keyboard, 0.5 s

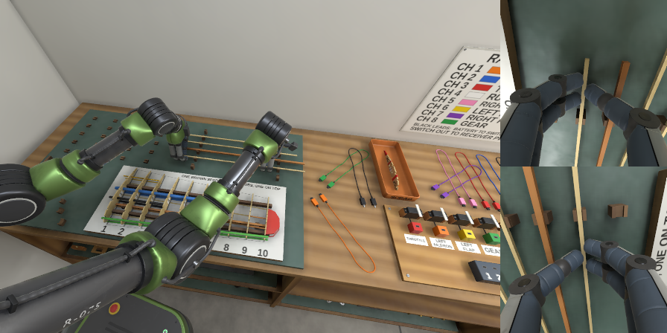R 81 612 488, 0 100 -2, -13 -2 -99, 0, tips 0 -9 146, 12 8 147, -12 9 147. L -216 614 528, 0 100 -1, 14 1 99, 0, tips 0 9 145, 12 -8 147, -12 -8 146. Base. Camera 650, 3 79 62, 100 -4 0

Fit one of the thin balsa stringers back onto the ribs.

R> r3 k1 x1 middle 0 0 -1 L> r2 w1 k1 x1
